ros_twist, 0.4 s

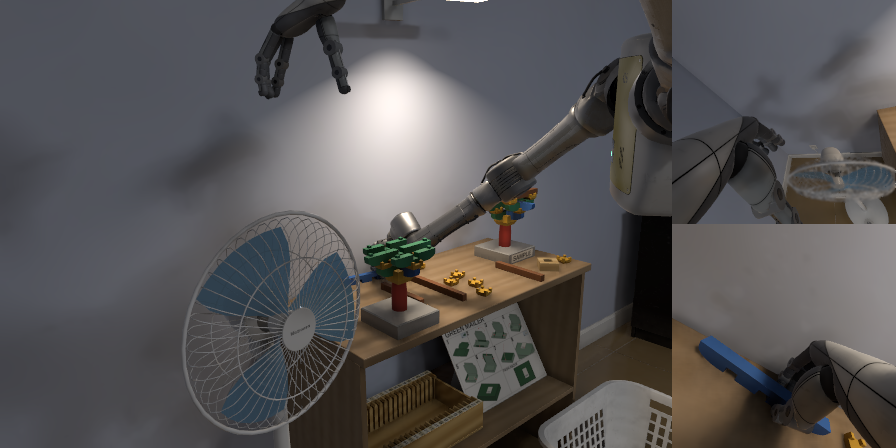R 732 -546 20, 10 -10 -99, 72 -68 14, 18, tips 16 33 134, 25 67 136, 7 68 135, -11 44 71. L 600 270 629, 0 0 -100, -100 0 0, 104, tips 9 10 133, 25 -112 135, 6 -113 135, -11 -113 131. Base. Camera 272 1029 629, 35 -90 -26, -94 -35 -5

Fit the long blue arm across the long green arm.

right_twist: {linear: {x: 0.000, y: 0.000, z: 0.000}, angular: {x: 0.00, y: 0.00, z: 0.00}}
right_gripper: {position: 0.001}
right_thumb: {thumb_x: -0.001, thumb_y: 0.004, thumb_z: 0.001}
right_index: {index_x: 0.001, index_y: -0.005, index_z: 0.000}
right_middle: {middle_x: 0.000, middle_y: -0.005, middle_z: -0.002}
right_ring: {ring_x: 0.000, ring_y: 0.000, ring_z: 0.000}
left_twist: {linear: {x: 0.000, y: 0.000, z: 0.000}, angular: {x: 0.00, y: 0.00, z: 0.00}}
left_gripper: {position: 0.104}
left_thumb: {thumb_x: 0.000, thumb_y: 0.000, thumb_z: 0.000}
left_index: {index_x: 0.000, index_y: 0.000, index_z: 0.000}
left_middle: {middle_x: 0.000, middle_y: 0.000, middle_z: 0.000}
left_ring: {ring_x: 0.000, ring_y: 0.000, ring_z: 0.000}
cmd_vel: {linear: {x: 0.000, y: 0.000}, angular: {z: 0.000}}
